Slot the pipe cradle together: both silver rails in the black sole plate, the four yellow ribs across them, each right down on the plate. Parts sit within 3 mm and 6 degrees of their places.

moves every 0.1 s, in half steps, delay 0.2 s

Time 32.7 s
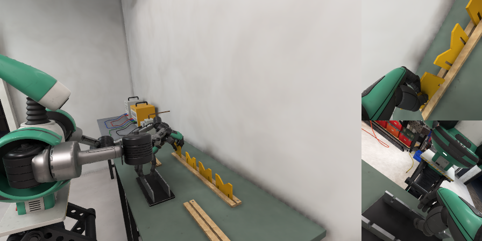C514 R453615460495599488413490453023t515528624i521566626m504566625r487567621l472566609e461558402 L486617535497596529401501486001t516463624i521446625m505448625r487450621l472449609e384597517

R541486488508540502500e515494452 L469468437497540501500
R540486490506540501500e513492453 L468472437497540501500
R538486489507540499500e513492453 L467474438497540501500
R538488489507542499500 L467480438497540501500
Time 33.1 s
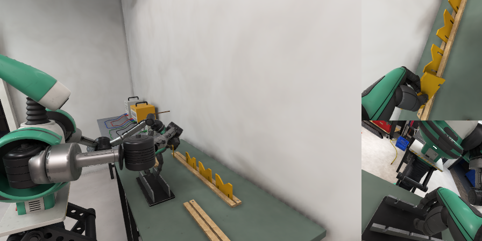C514 R461612458492600495403491479024t515527624i521566626m504566625r487567621l472568609e465558392 L480611523504596528401501514001t516463624i521446625m505448625r487450621l472449609e379599520

R538488489507542499500 L468482439497540501500
R538490489507540499500 L468486439499540502500
R537488491507540499500 L468490439499540502500t500482493i499511495m500503498
R537490491506540496500 L468494439497540501500
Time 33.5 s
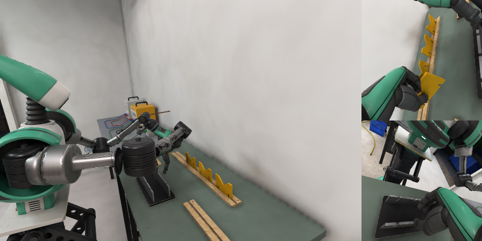C514 R469610457492600502401492507024t515527624i521566626m504566625r487567621l472568609e467557383 L474607511512596525409501540001t516463624i521446625m505448625r487450621l472449609e375600521

R537490491506540496500e501492450 L468496439497540501500
R536492488506540496500e499490449 L468496439497540501500
R536492488506542496500 L468498439499540502500
R537494491506542496500 L470498440499540502500
